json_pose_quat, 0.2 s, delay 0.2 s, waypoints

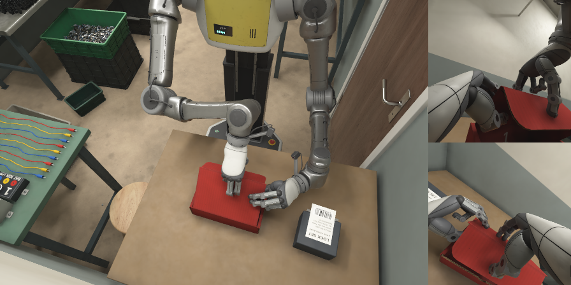R 578 118 1011, -1 0 -100, 100 -3 -1, 62, tips 12 11 134, 26 89 135, 7 89 135, -11 44 65. L 615 179 991, 35 -89 -29, -74 -8 -67, 17, tips 15 -27 133, 27 -59 135, 8 -61 135, -11 -47 61. Base. Camera 925 203 1808, -49 -21 -84, -28 96 -7
{"right": {"position": [0.578, 0.118, 1.011], "rotation": [0.005, -0.717, -0.697, 0.004], "gripper": 0.062, "thumb": [0.012, 0.011, 0.134], "index": [0.026, 0.089, 0.135], "middle": [0.007, 0.089, 0.135], "ring": [-0.011, 0.044, 0.065]}, "left": {"position": [0.615, 0.179, 0.991], "rotation": [0.124, 0.445, -0.668, 0.584], "gripper": 0.017, "thumb": [0.015, -0.027, 0.133], "index": [0.027, -0.059, 0.135], "middle": [0.008, -0.061, 0.135], "ring": [-0.011, -0.047, 0.061]}, "base": [0.000, 0.000, 0.000]}

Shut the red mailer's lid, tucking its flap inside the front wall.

{"right": {"position": [0.578, 0.119, 1.010], "rotation": [0.005, -0.717, -0.697, 0.003], "gripper": 0.061, "thumb": [0.012, 0.012, 0.134], "index": [0.026, 0.090, 0.135], "middle": [0.007, 0.090, 0.135], "ring": [-0.011, 0.044, 0.069]}, "left": {"position": [0.609, 0.188, 0.989], "rotation": [0.125, 0.444, -0.668, 0.584], "gripper": 0.062, "thumb": [0.011, -0.004, 0.133], "index": [0.025, -0.085, 0.135], "middle": [0.006, -0.085, 0.135], "ring": [-0.011, -0.044, 0.070]}, "base": [0.001, 0.001, 0.000]}
